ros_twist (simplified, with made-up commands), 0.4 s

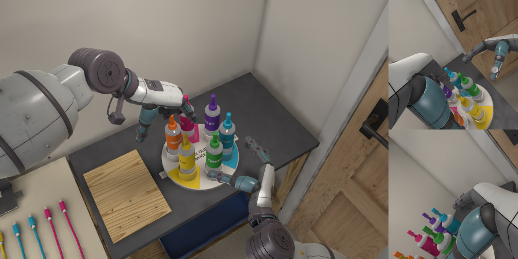R 565 40 987, 83 52 -20, 53 -85 -1, 119, tips 21 -14 152, 34 130 154, 9 130 154. L 621 201 1100, -1 -1 -100, -26 97 0, 86, tips 22 14 152, 22 -130 153, 9 -54 93. Base. Camera 129 215 1757, 58 -10 -81, -18 -98 -1

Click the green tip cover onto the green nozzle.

right_twist: {linear: {x: 0.000, y: 0.000, z: 0.000}, angular: {x: 0.00, y: 0.00, z: 0.00}}
right_gripper: {position: 0.119}
right_thumb: {thumb_x: 0.000, thumb_y: 0.000, thumb_z: 0.000}
right_index: {index_x: 0.000, index_y: 0.000, index_z: 0.000}
right_middle: {middle_x: 0.000, middle_y: 0.000, middle_z: 0.000}
left_twist: {linear: {x: -0.009, y: 0.149, z: 0.017}, angular: {x: 0.00, y: 0.00, z: 0.00}}
left_gripper: {position: 0.086}
left_thumb: {thumb_x: 0.000, thumb_y: 0.000, thumb_z: 0.000}
left_index: {index_x: 0.000, index_y: 0.000, index_z: 0.000}
left_middle: {middle_x: 0.000, middle_y: 0.000, middle_z: 0.000}
cmd_vel: {linear: {x: 0.000, y: 0.000}, angular: {z: 0.000}}
